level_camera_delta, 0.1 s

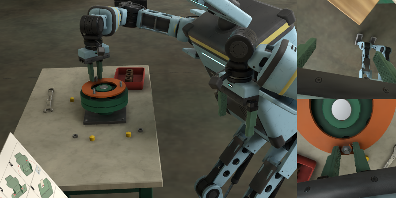R -217 682 1595, 0 100 0, -78 0 -62, 25. L 216 567 1021, 0 100 0, -43 0 90, 110. Base. Camera 817, -1 44 90, 100 2 0

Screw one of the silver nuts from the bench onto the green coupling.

R500500500500446500500 L500500500
